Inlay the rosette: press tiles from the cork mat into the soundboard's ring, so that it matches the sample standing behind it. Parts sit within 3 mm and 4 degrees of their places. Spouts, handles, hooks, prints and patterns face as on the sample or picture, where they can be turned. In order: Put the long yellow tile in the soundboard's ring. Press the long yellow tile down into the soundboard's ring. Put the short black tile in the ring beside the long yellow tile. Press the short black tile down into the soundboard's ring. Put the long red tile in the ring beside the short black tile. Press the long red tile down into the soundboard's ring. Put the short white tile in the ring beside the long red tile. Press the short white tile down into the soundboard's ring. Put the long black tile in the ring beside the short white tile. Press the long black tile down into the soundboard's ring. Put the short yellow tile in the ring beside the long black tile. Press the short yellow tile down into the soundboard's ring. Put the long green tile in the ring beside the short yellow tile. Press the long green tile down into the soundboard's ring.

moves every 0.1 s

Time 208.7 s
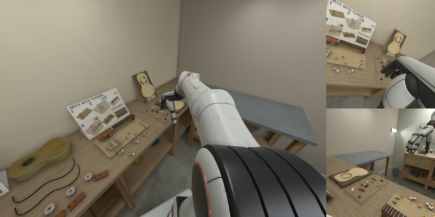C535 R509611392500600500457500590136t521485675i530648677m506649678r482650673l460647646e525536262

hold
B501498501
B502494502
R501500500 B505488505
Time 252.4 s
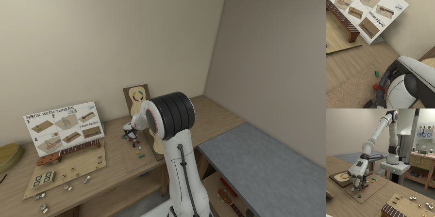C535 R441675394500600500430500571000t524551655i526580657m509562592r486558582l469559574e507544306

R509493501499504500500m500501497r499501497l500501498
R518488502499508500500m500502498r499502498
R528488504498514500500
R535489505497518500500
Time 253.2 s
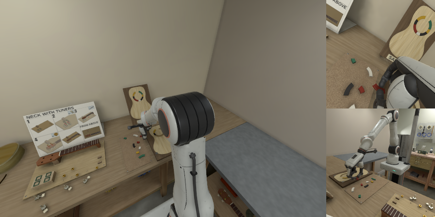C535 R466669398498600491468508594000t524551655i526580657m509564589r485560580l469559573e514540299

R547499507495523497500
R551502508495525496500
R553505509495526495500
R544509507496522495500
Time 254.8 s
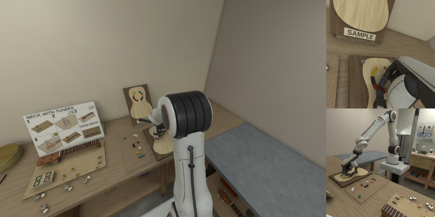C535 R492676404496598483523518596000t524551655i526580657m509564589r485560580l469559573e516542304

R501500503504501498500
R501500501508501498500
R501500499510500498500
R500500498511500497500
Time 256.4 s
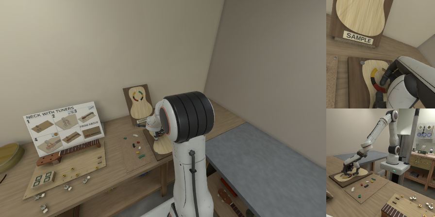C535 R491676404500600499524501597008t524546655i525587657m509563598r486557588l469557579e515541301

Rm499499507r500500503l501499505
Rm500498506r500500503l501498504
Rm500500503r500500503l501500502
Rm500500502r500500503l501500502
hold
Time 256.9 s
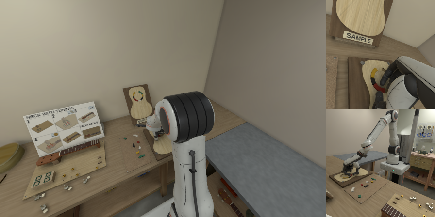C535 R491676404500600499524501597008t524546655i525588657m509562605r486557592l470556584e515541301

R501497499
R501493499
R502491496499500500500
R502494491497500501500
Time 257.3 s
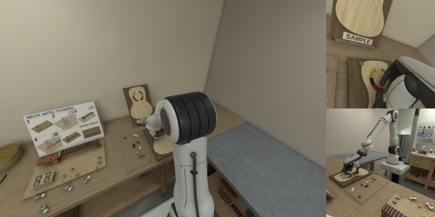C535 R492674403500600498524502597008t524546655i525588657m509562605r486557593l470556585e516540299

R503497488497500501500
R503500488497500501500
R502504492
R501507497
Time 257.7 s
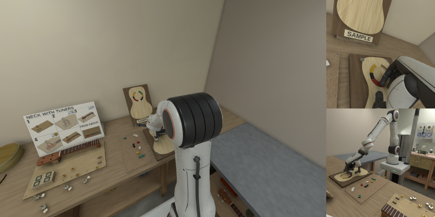C535 R492674399498600494524506597008t524546655i525588657m509562605r486557593l470556585e517539297

R501510499
R500512499t500501499
R500514498499500500500
R500516497i499502503
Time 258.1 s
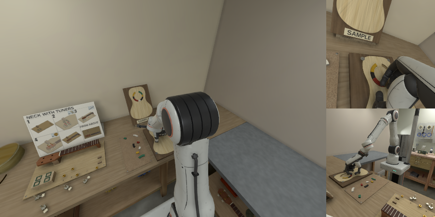C535 R492676400498600496524505597006t524546655i526585653m509562605r486557593l470556585e516540299

R500516496i499503505
Ri498505506
Ri498506508
hold
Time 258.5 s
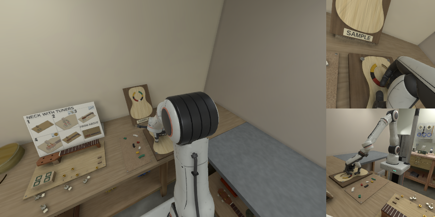C535 R492677400497600497525504597004t524547654i526584652m509562605r486557593l470556585e516540299

Ri498507509
R500509495i497508509
R499499495i497509509
R496494497i498509508
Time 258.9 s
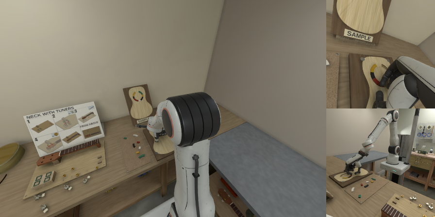C535 R492675399498600496524504597006t524547654i525586657m509562605r486557593l470556585e516539297

R490493500i499508506
R488496501i499505503
R491501501i499501499
R496509500500500500500i500496496
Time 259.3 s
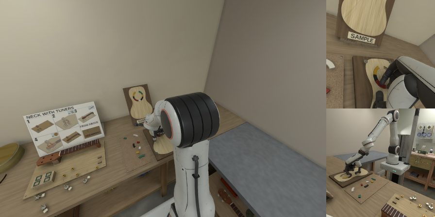C535 R488673399499600494524506597009t524546654i524593662m509562605r486557593l470556585e515539297

R498516500i501495495
R499519498i501496497
R500518497i500498500
R500517495
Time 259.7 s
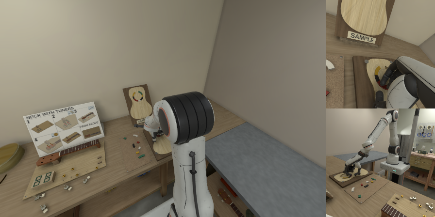C535 R488676401498600496525504597006t524547654i526586653m509562605r486557593l470556585e514540300

Ri499501504
Ri499502505
R499515494i499502506
Ri499503507
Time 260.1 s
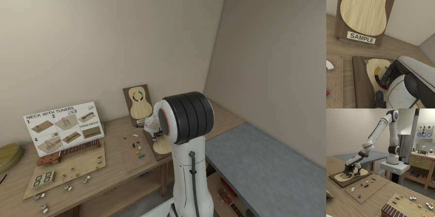C535 R488677401498600497525503597005t524547654i526585652m509562605r486557593l470556585e514540300

R499507494i498503508
R499494494
R496488493497503499500i499503506
R492486492498510499500
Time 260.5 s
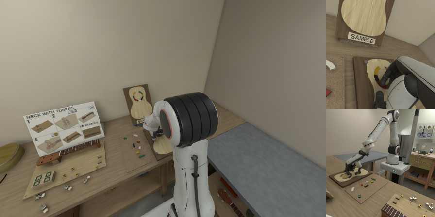C535 R487673399498600495527505596007t524547654i524589660m509562605r486557593l470556585e515539297

R484487488499520499500i500499498
R475490483499530499500i501498496
R471495480500535498500
R469498479500537497500
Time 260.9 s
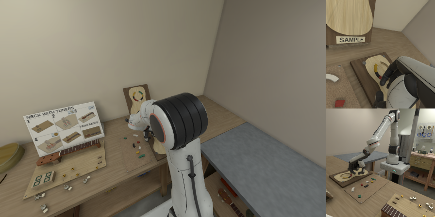C535 R478669392498600496563504578007t524546654i525588657m509562605r486557593l470556585e508541298

R470502479500536498500
R470504479500536498500
R471507479500536498500
R470510479500537499500
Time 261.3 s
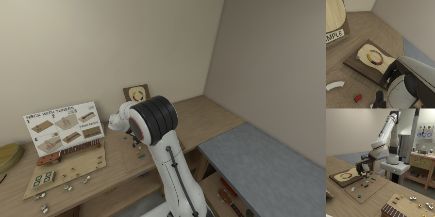C535 R465671383499600499594501534007t524546654i525587657m509562605r486557593l470556585e494548306

R475513483500530499500
R483514488500522499500
R492510493500512500500
R498504497
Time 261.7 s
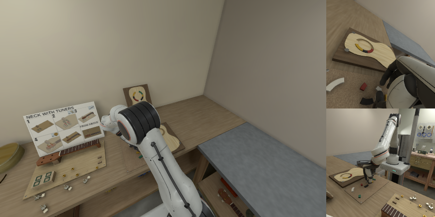C535 R457676377501600500600499500007t524546654i525587657m509562605r486557593l470556585e485556312

hold
hold
hold
hold
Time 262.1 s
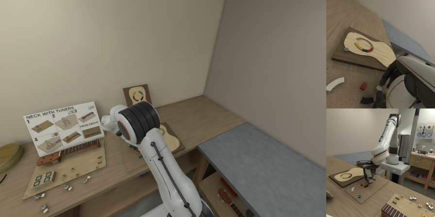C535 R457676378500600500600500500007t524546654i525587657m509562605r486557593l470556585e485556312

hold
R502499500
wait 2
R502500499
R505502497500499500500
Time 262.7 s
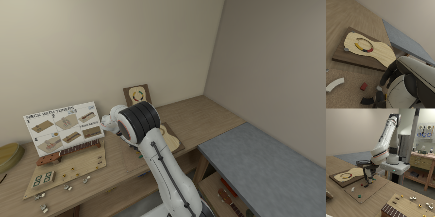C535 R457676378500600500600500500007t524546654i525587657m509562605r486557593l470556585e485556312

R508504495500498500500
R506505496
R503505498t500502500i500497499
R501504500t500504501i500494500
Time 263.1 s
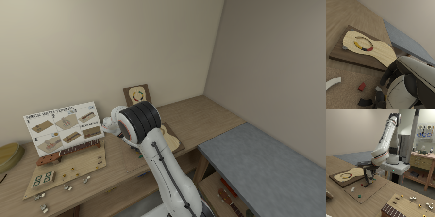C535 R459679376500600500600500502006t524547654i525587657m509562605r486557593l470556585e486555312

R502502500
Rt500504500i500495500
Rt500503500i501494500
Rt500503500i501494500
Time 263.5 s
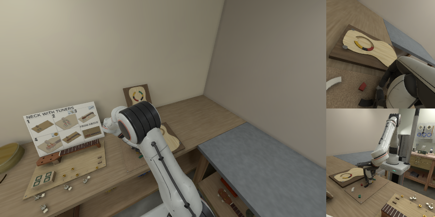C535 R460680377500600500600500502000t524551655i526581657m509562605r486557593l470556585e486555312

Rt500499499i500499499
Rt500503497i500497497m500500499r500500499l500500499
Rt501507496i501494496m500500496r500500496l500500496
R501496499t501509496i501492496m500500495l501500496
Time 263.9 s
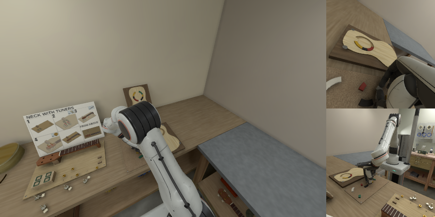C535 R460680376500600500600500502000t524551654i526580657m509562604r486557592l470556584e486555312

R501493499m500500495r500500496l501501496
R501490500t501510496i502491496m500500495r500500496l501501496
R501489500m500500496r500501496
R501492499i502491495m500500496r500501496l500501497
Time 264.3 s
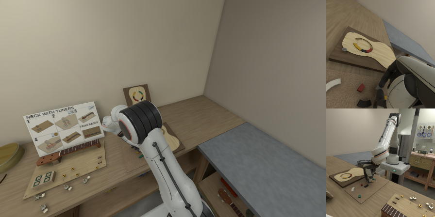C535 R459676377500600500600500502000t524551655i526580657m509562597r486557586l470557578e487554311

R501496499m500500496r500501496l500501497
hold
Rm500500496r499501496l500501497
R502499500500498500500
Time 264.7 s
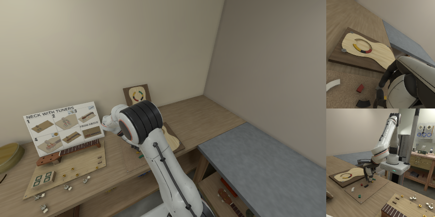C535 R459675376500600500600500502000t524551655i526580657m509562593r486558582l469558575e487554311

R506494503500491500500m500501497r499502498l500501497
R512489507499483500500
R519487512498472500500m500502498r500502499
R525489517497463499500
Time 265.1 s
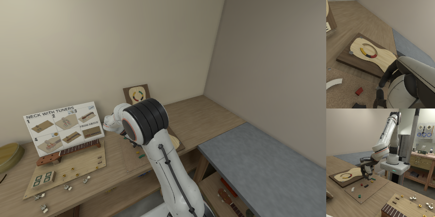C535 R464672380501600498596500527000t524551655i526580657m509563590r486560580l469559572e493549306

R527492518497460499500
R527494518497459500500
R527495518497459500500
R527495517497459501500
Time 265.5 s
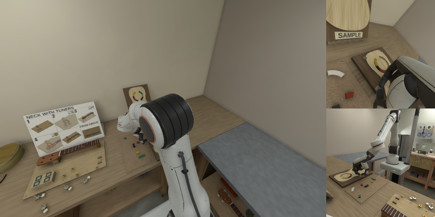C535 R475669388504600493563503578000t524551655i526580657m509564589r486561580l469559572e506541298

R525497516497462501500
R523498515498466502500
R520499513498471502500
R517499510498476502500
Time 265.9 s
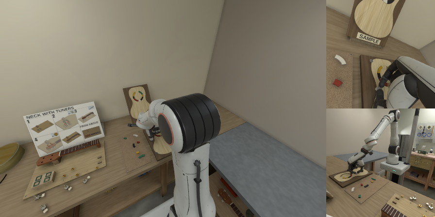C535 R484669394507599490515509598000t524551655i526580657m509564589r486561580l469559572e515539294

R514499509498479502500
R512499508499483502500
R511499507499486501500
R511500506499487501500
